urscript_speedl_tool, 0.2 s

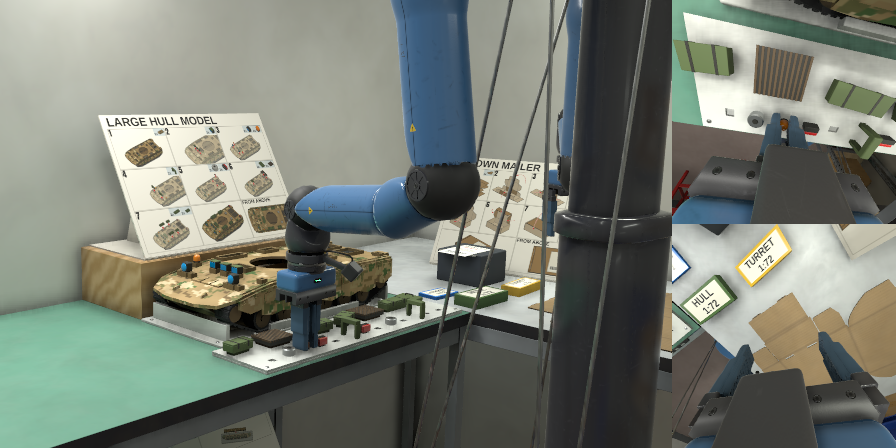R 494 291 1763, 0 100 0, 91 0 41, 94. L -40 428 1380, 0 100 0, 67 0 74, 12. Base. Camera 444, 0 16 99, 100 -3 0

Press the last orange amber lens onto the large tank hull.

speedl(in_tool([0.000, 0.000, 0.000, 0.00, 0.00, 0.00]), a=5) # right
rq_move(0) # right
speedl(in_tool([0.024, 0.007, -0.097, 0.00, 0.00, 0.00]), a=5) # left
rq_move(255) # left
set_base([0.000, 0.000, 0.00])
